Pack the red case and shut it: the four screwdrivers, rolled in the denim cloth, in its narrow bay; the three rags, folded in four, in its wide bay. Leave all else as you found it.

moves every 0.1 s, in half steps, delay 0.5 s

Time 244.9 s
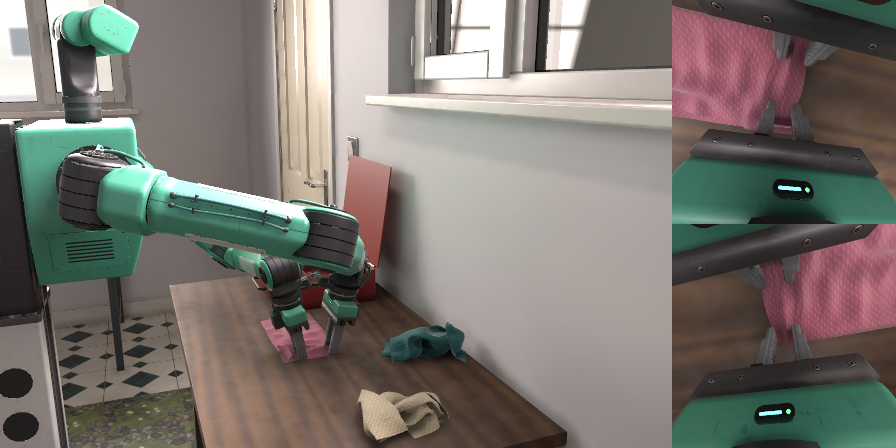C514 R495656574479598496469497595023e494566492 L477655568518598510533503406024e425611646

R498500506 L496502507
R496500505498498499497 L498502506500500500496
R496500505 L496502507
R498500506
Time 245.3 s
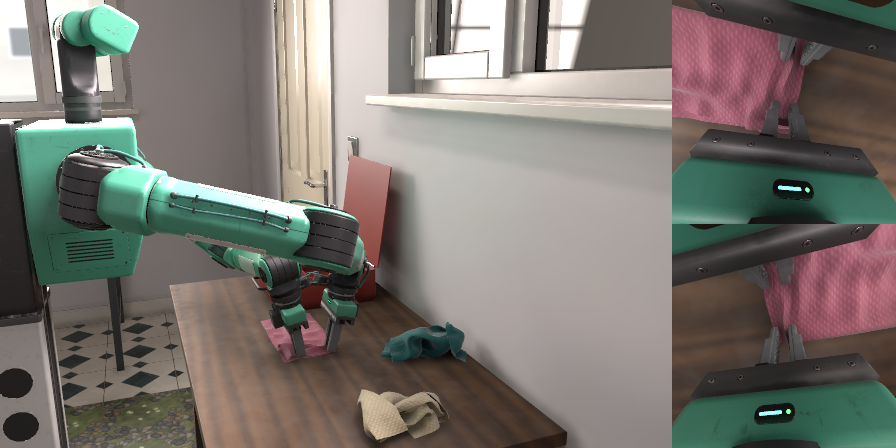C514 R495656575479598496469497595014e494566493 L477655569519598509533503406015e425611647

R498500506 L496504507500500500495
R496500505
R497500503 L495502506500500500500
hold
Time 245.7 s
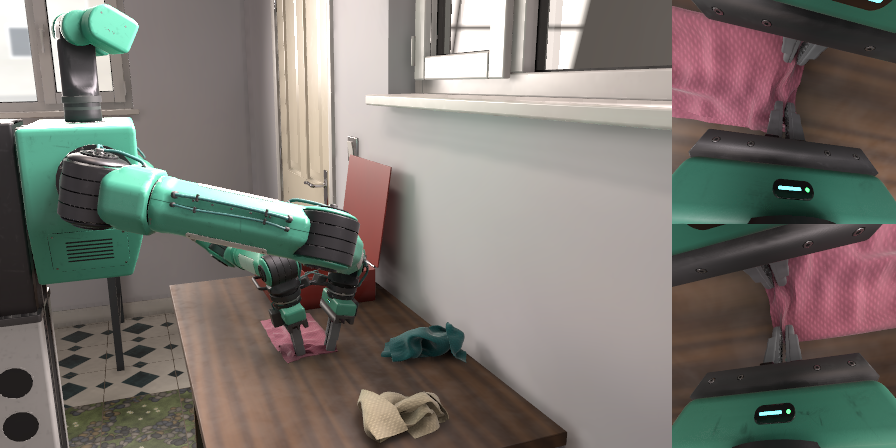C514 R494656576480598495468498595006e494566494 L477655570519598509533502406005e425610648

hold
hold
L497500503500500500510
L497498503500500500513
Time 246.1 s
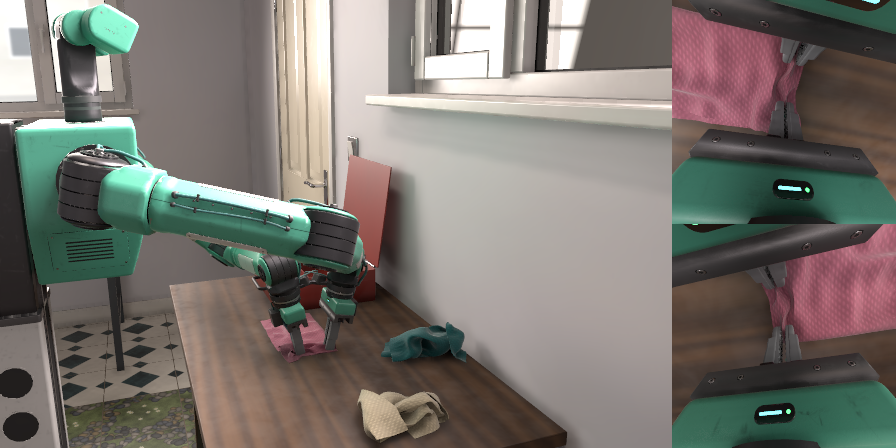C514 R494656577480598495468498595006e494566495 L476655571519598509533502405002e424611649

L497496503
L499492502502500501516
L500490503
L500490506502500501512
L499494510
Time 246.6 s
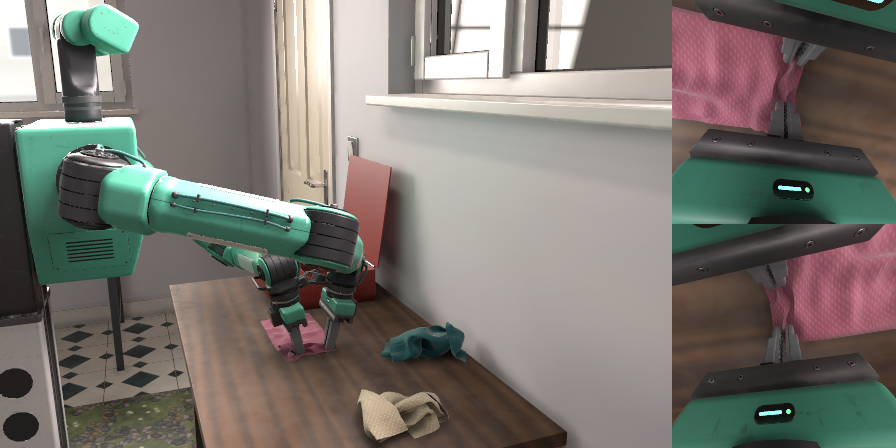C514 R494656577480598495468498595006e494566495 L476655572520598508532502405012e424611650

L499500510500500500505
L499504507
L499506504
L499506502
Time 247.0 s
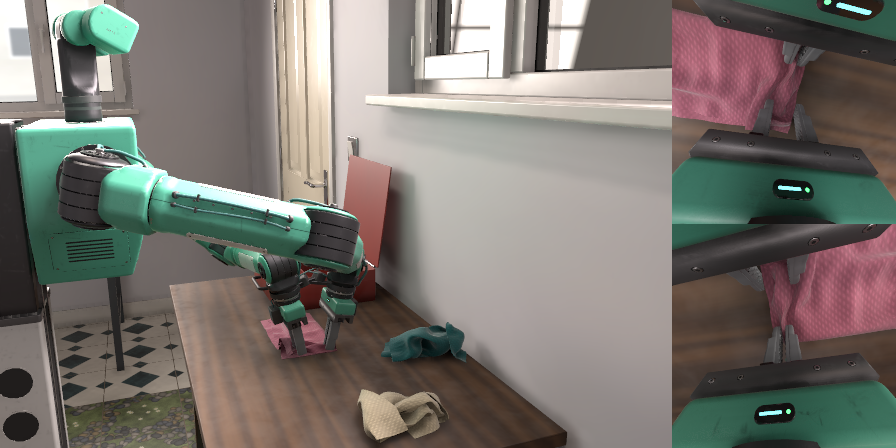C514 R494656577480598495468498595006e494566495 L476653572519598509532503405041e424610650

L497504500
L497504500
L499504502
L499502502
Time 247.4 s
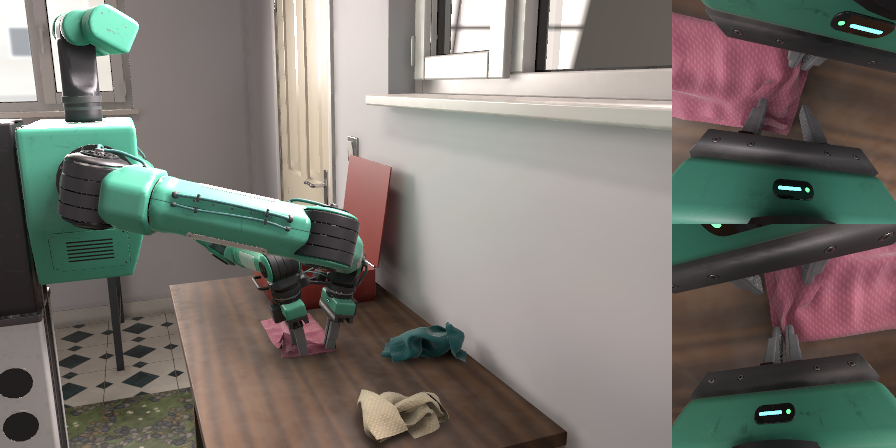C514 R494656577480598495468498595006e494566495 L477654574519598509532503405049e424610651

hold
hold
R499498502 L497502500504498501500
L497504500507498501496
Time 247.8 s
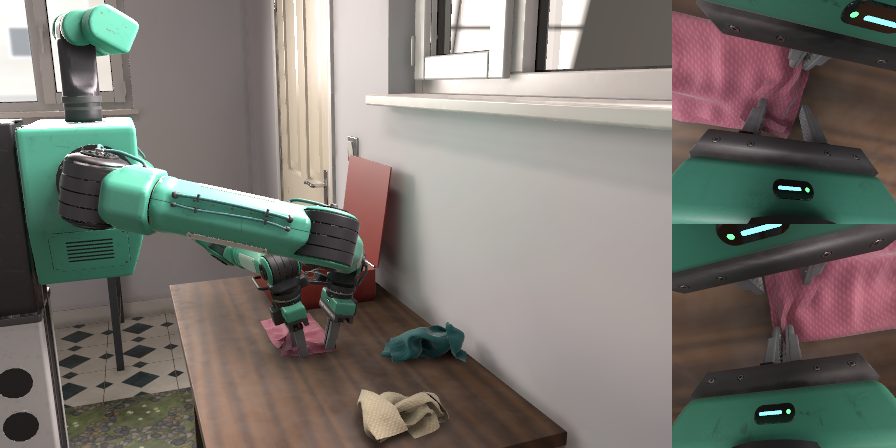C514 R494656577480598495468498595006e494566495 L477655574519598509532503405049e424610651

L498504499506498502500
R498498499 L499504502503498503495
R499498502
L498504506503500500500
hold
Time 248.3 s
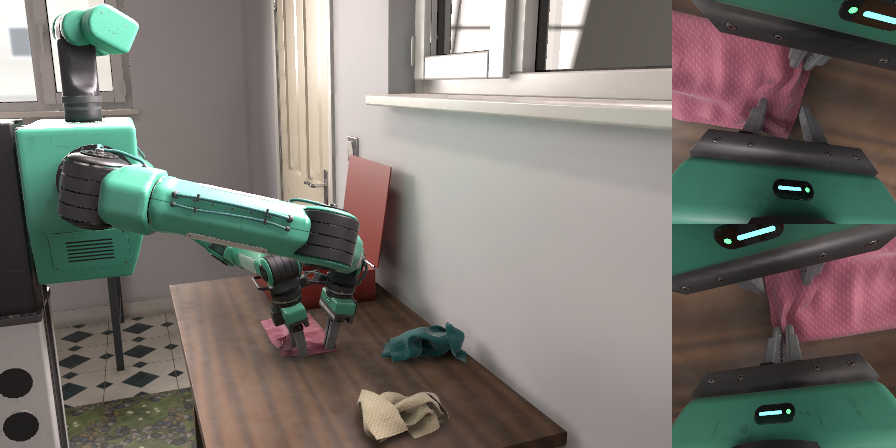C514 R494655577480598495468498595006e494566495 L477655574518598512533505406048e424610650

R497498500 L498504506503500500494
R496498502 L496504507
R496498505 L495504509502500501495
R498498506 L495504512
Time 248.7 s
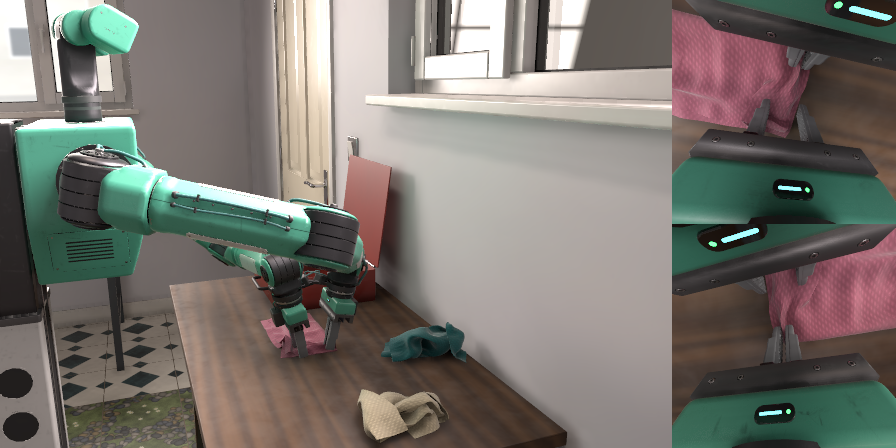C514 R494655577480598495468498595006e494566495 L477655573517598513534507406041e425610649

R498498506 L495504512502500501495
R496498507 L495504512
R496498507 L495504512
R496498505 L495504512
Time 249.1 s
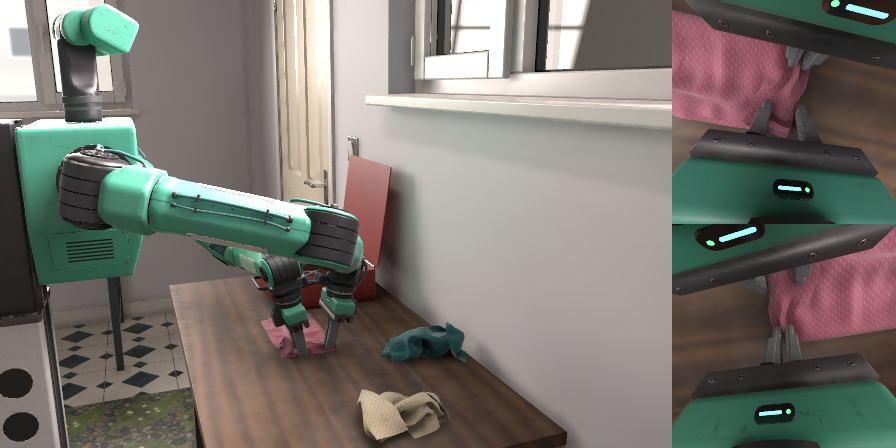C514 R494655577480598495468498595006e494566495 L477655574518598513533507406032e425610649

hold
hold
hold
hold
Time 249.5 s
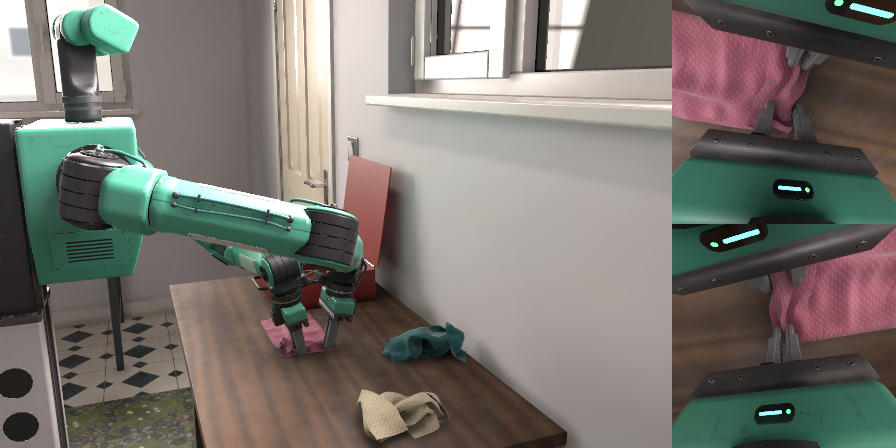C514 R494655579480598495468498595006e494566496 L476655575517598513533507406028e424610650

hold
R497498503
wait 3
R497498503 L496504507503500500494
R498498506 L495504509503500500490
R498498506 L497504510
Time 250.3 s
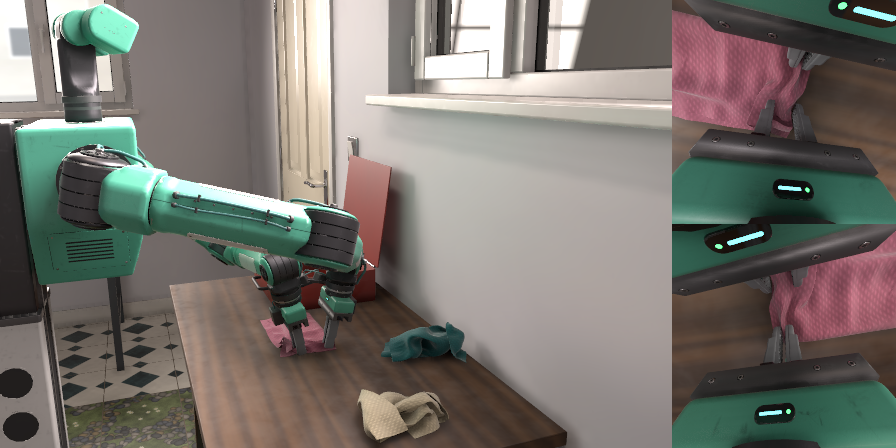C514 R493655579480598495468498595006e494566497 L476655575517598513533507406028e424610651

R498500506 L496502507500500500496
R496500505
R496498505 L496504505500500500496
L498502506
R497498503e502494510 L498502506500500500497
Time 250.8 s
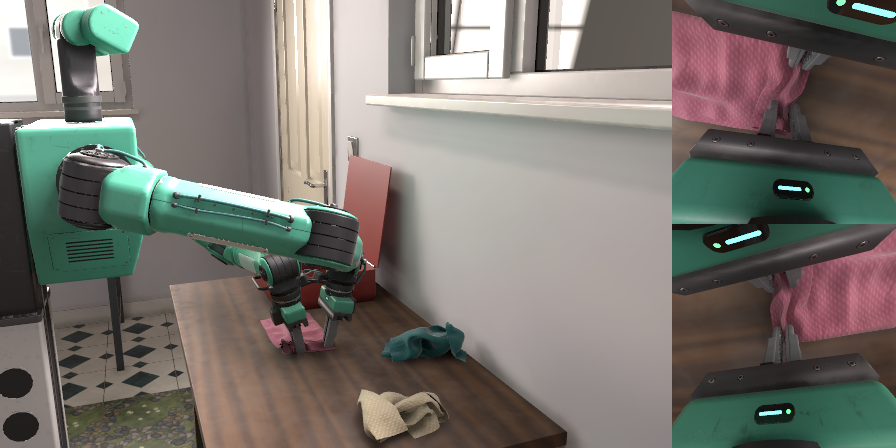C514 R493655580480598495468498595006e494566497 L476655576517598513533507406018e424610651

R498498506e501498511 L496504507498500499500
R498498506e499504510
R496498505e499504507 L495502506
Re500500506 L496502505
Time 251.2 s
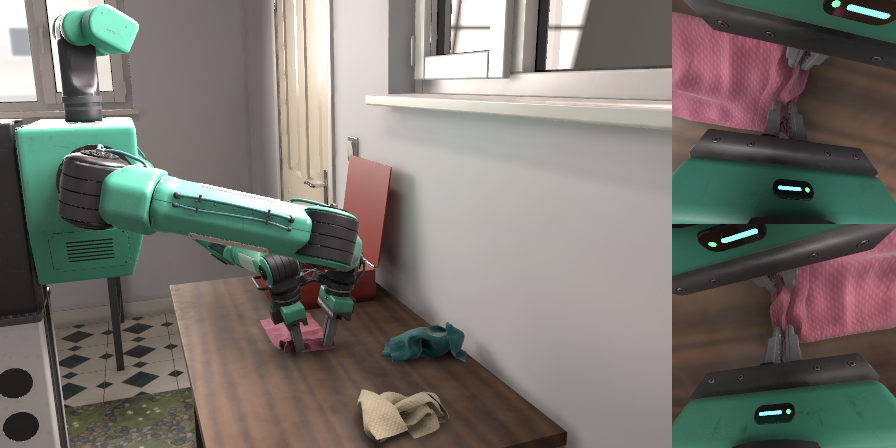C514 R493655581480598495468498595006e494567498 L476655577517598513533507406011e423610652

R497498503
L497502503
hold
hold
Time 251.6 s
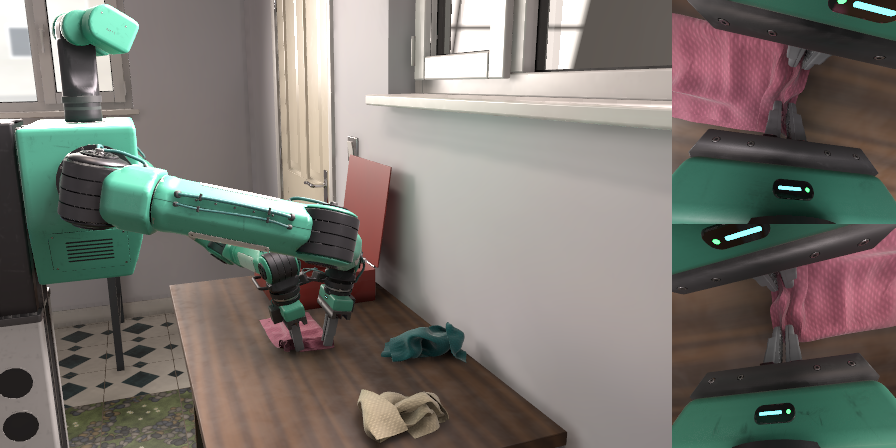C514 R493655582480598495468498595006e494566499 L475655578518598513533506406009e423610653

R497490500 L498492499
R497478500 L500482494497500500500
R498468499 L498470493496500499500e510488503
R498464499 L497462495497502497495
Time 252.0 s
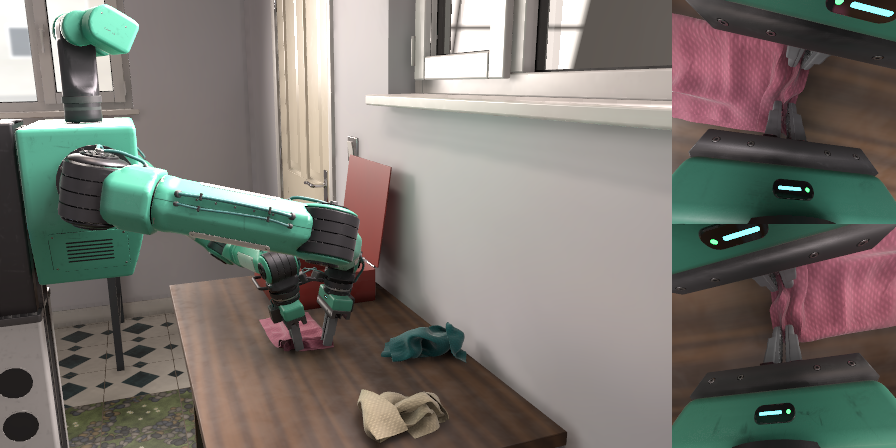C514 R493655582480598495468498595006e494566500 L475655578518598513533506406009e423610654

R497458500497504500500 L498456499498506499500
R497452500496510499500 L497450500500508500500
R495444503496512499500 L493442505500512500500
R490440505496514499500e504466501 L492436509500516500500e521456525
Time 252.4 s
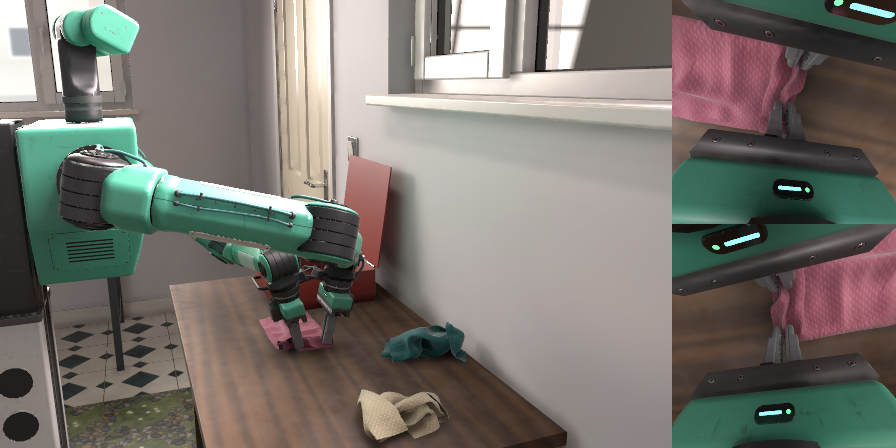C514 R492653582480598495468498595006e494565499 L475653578518598512533506406006e423610654

R489434507496516499500e505462504 L490432515500516500500e532430540
R488432508496514499500e505464504 L487430518500516500500e535414545
R488434508496512499500 L483432520500514503500e531410544
R488440508496512499500 L485438518500512503500e519428537
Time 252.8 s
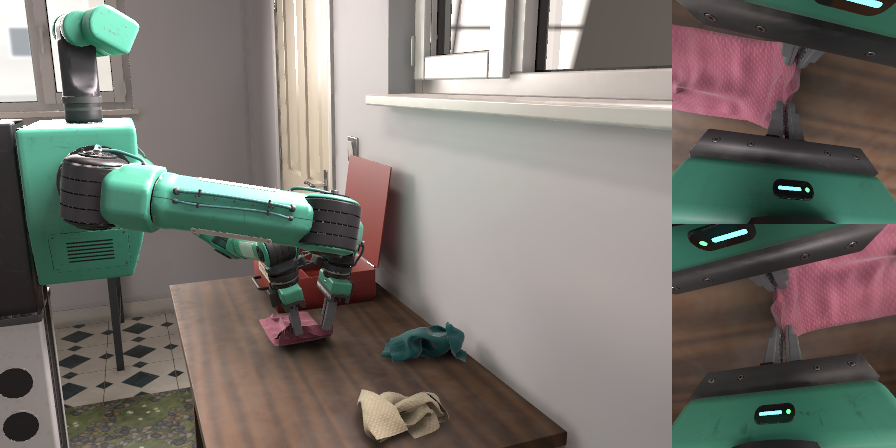C514 R493644582480598495472499596006e495560498 L475644578519598510530504405004e425606655

R490464505 L491462511e507464519
L496486505500502500500
R498498499
L498500499
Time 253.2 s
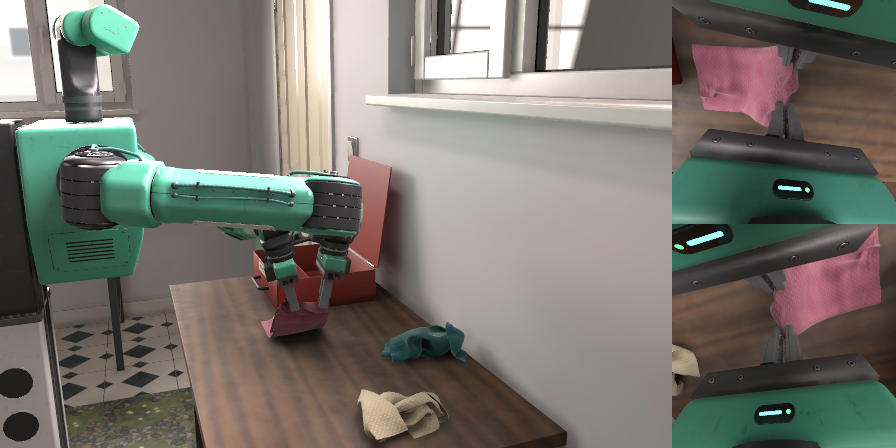C514 R491630584480598494482503598006e496552498 L473630581520598508518504402004e431593663

hold
R497498500
hold
hold
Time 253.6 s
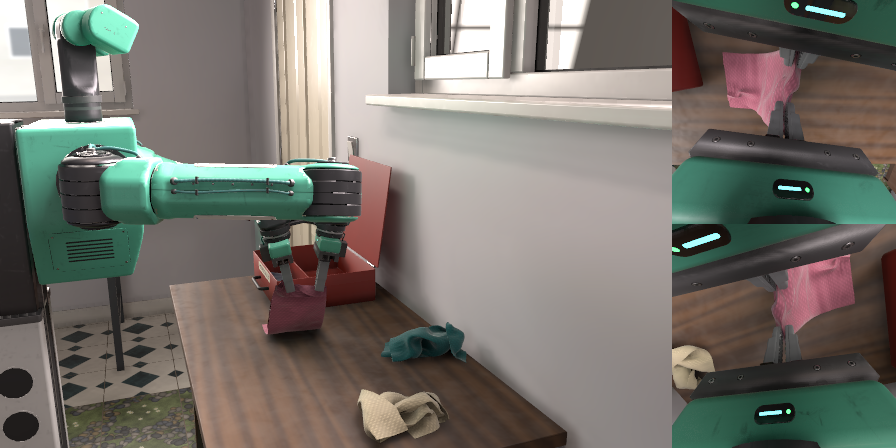C514 R489622585480598493488504599006e496547498 L471621584520598507513504401004e434583667

hold
R498478506501510498500 L497478510500512500500
R498458512503522500500 L496458520497522500500
R497450513503526500500 L495450527497526500500
R497450513501526498500 L497448529497526500500
R500448516503528500500 L500448531497528500500
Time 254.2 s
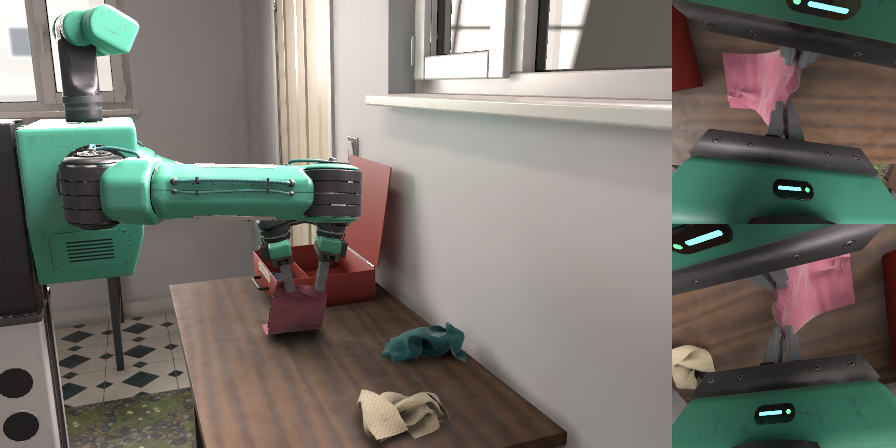C514 R489622585480598493488504599006e496547498 L471621583520598507513504401004e434583667

R500448518503530500500e499472502 L500448534497530500500
R499448520502530501500 L499448536497530500500e479466543
R498444521503530500500 L500444540497530500500
R498444524503530500500 L502444541497530500500
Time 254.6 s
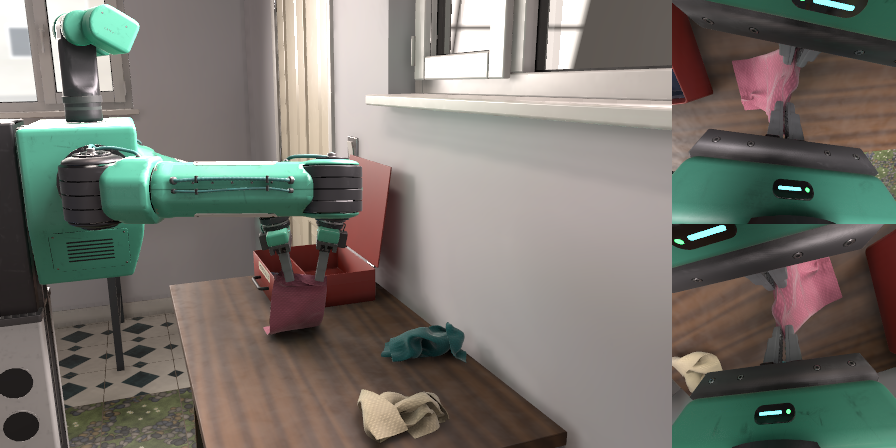C514 R489615587480598497501503600006e496545497 L471614587520598503499503400004e433579672

R498446527500530500500 L502446544498530499500
R498446530500530500500 L507446548500530500500
R500446531500530500500 L507444550500530500500
R498450533500530500500 L507448550500530500500
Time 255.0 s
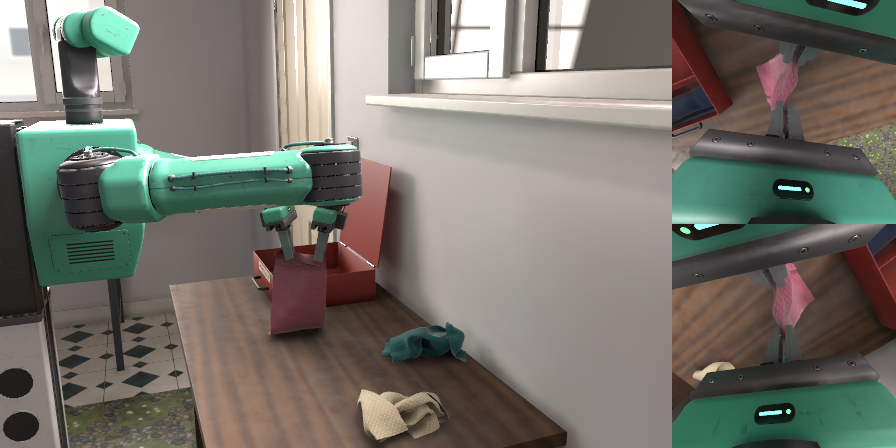C514 R489603591480598504523501597005e496538497 L471603595520598496477501403004e429571681

R497452537501532498500 L509452555500532500500
R498454540501532498500e494472535 L509456557500532500500
R498454543500532500500e492466538 L511454559501532498500
R497458547500532500500 L511456562501532498500
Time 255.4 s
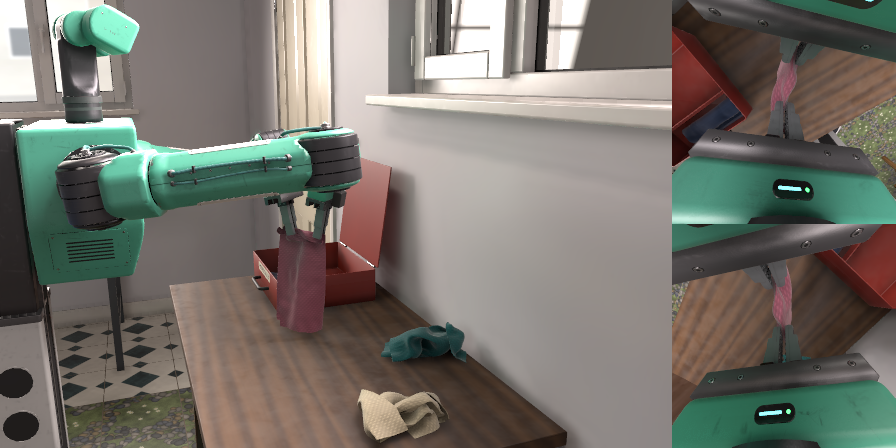C514 R489591597482598509545500589005e495532500 L472591605519598490455500411004e423564690

R497462550500532500500 L511460564501532498500
R496470554500530500500 L511470567503532500500
R495480556500528500500 L511480567502530501500
R495490561501528498500e485486561 L509490573500528500500
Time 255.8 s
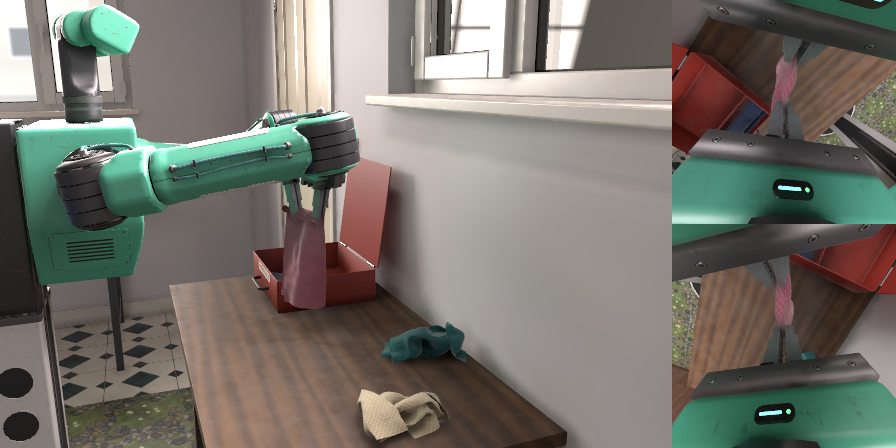C514 R489581606485598514565500576005e494526505 L474580617516598486435499424004e416559697

R493496567501528498500 L508496577501526498500
R489498572500526500500 L504498579501526498500
R490498570500522500500 L502498578501524498500e468484520
R491498563501514498500 L500498568501514498500e468472520
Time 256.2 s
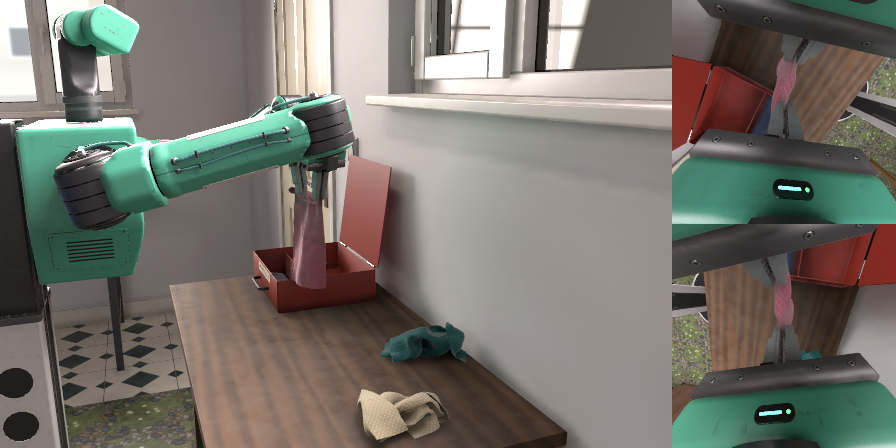C514 R489572618488598517582500557005e492520515 L477572632512598483418500443004e410555701

R491498550501506498500 L495498553501506498500e470478517
R492502540 L492502543e478496510
R493506536 L492506538e484506507
R494510529 L493508530502500501500e484506507
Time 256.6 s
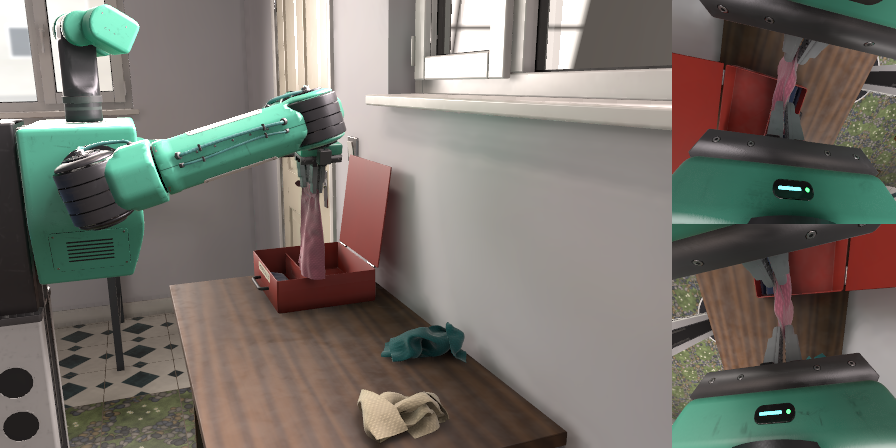C514 R487571633491598519592501539005e488518530 L479571649508598481408500461004e403555706

R492510522 L493508523e488504505
R494504510 L495504512
hold
R500498494
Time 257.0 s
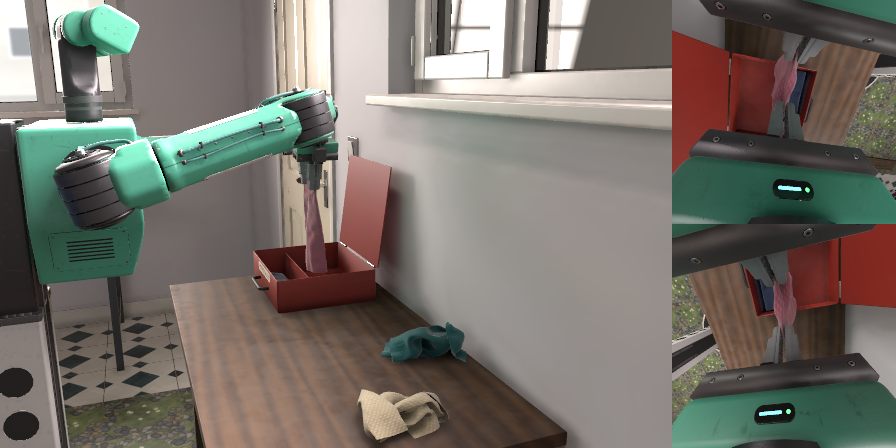C514 R485572646493598520595500532005e483519542 L479571662507598480405501468004e396551710

hold
hold
hold
hold
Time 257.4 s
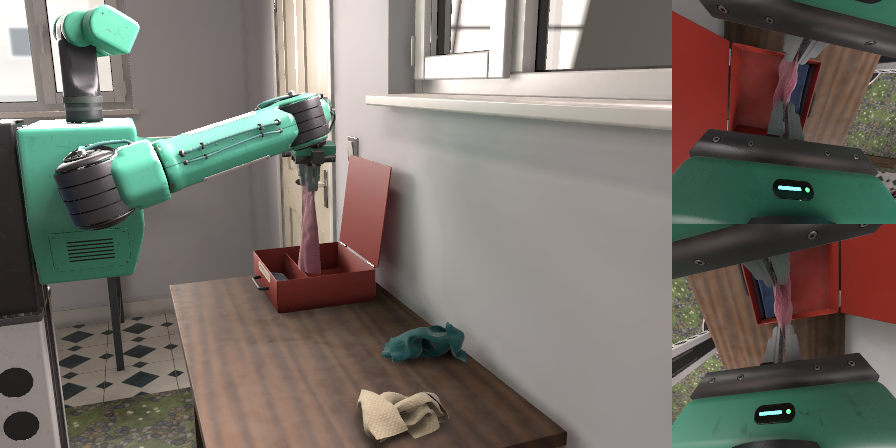C514 R484574652493598520595500532005e481520548 L478574668507598480405500468004e392552711

hold
hold
hold
hold
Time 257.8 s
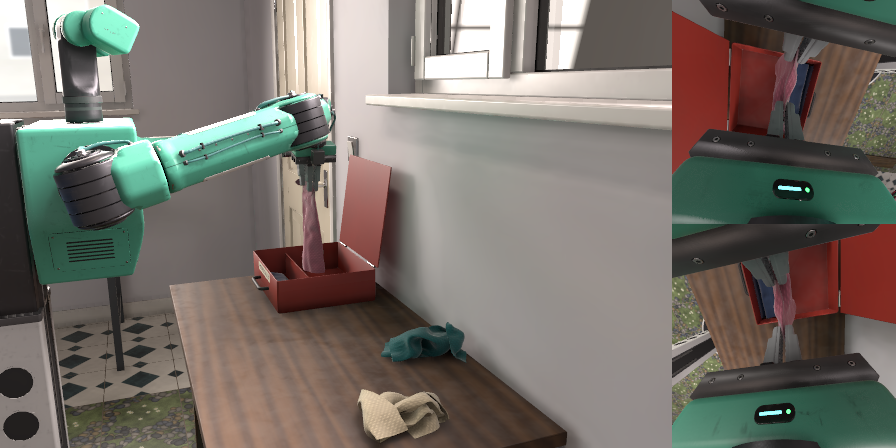C514 R484574652493598520595500532005e481521548 L478574668507598481405500468004e392552711

hold
hold
hold
R500500497 L500498497
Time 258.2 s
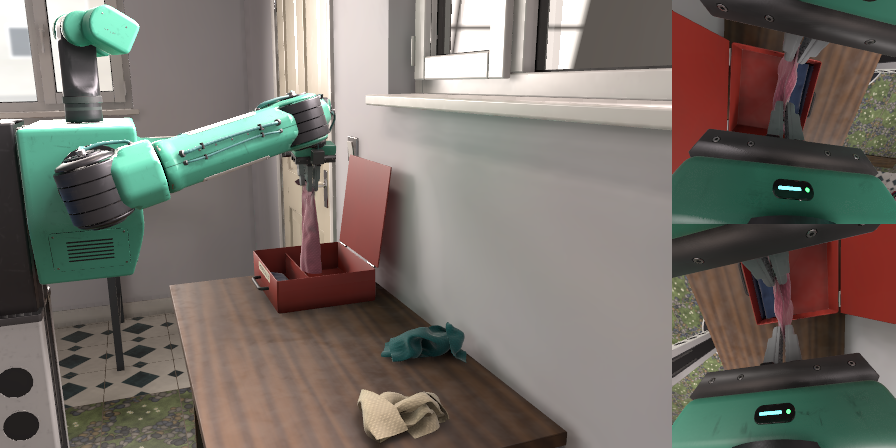C514 R484574652493598520595500532005e481521548 L478574668507598480405500467004e392552711

R508508499 L507506501
R516516503 L515518504
R513526503 L513526503
R506532500 L506532500
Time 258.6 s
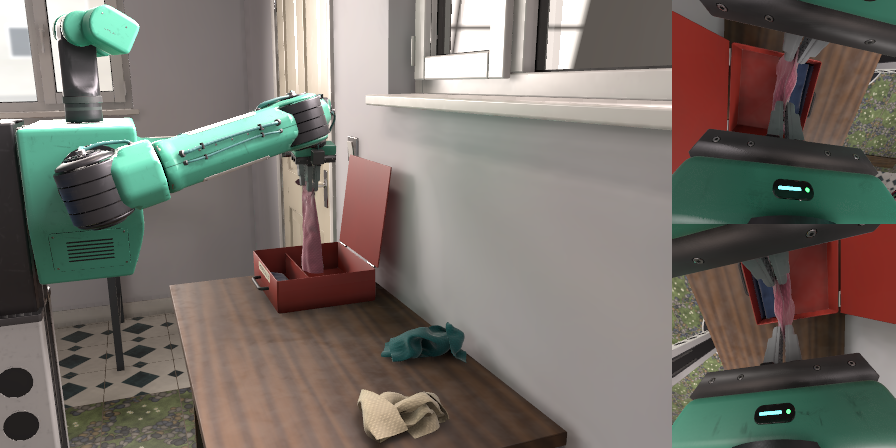C514 R484574652493598520595500532005e481521548 L478574668507598480405500467004e392552711

R498538496e502518504 L497540497
R491544495 L491544498
R487542494 L487542497
R487542494 L487540497
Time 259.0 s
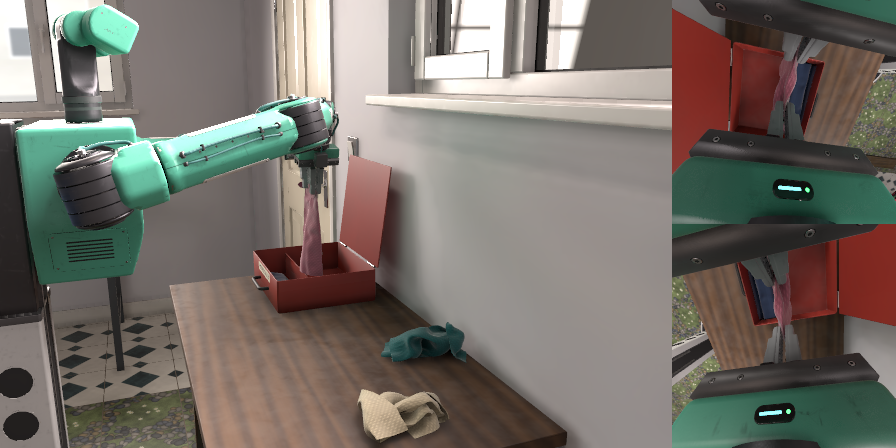C514 R487577653493598520595500532005e481522549 L480576669507598480405500467004e393552711

R494540495 L494540498501500498500
R504540498501500496500 L503542500503500497500
R523544504503500490500e498520509 L522544505503500490500
R539546509506500484500e496518515 L539546512506500484500
